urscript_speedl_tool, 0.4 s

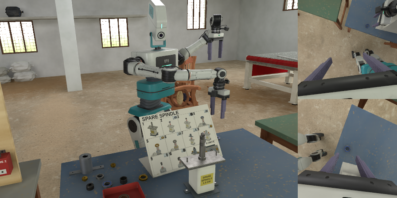R 402 522 1350, 0 100 0, 52 0 -85, 69. L 463 212 1680, 0 100 0, -71 0 -70, 128. Base. Camera 689, -1 29 96, 100 4 0

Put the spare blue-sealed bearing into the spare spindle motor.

speedl(in_tool([0.004, -0.001, 0.223, 0.00, 0.00, 0.00]), a=5) # right
rq_move(118) # right
speedl(in_tool([0.000, 0.000, 0.000, 0.00, 0.00, 0.00]), a=5) # left
rq_move(0) # left
set_base([0.000, 0.000, 0.000])
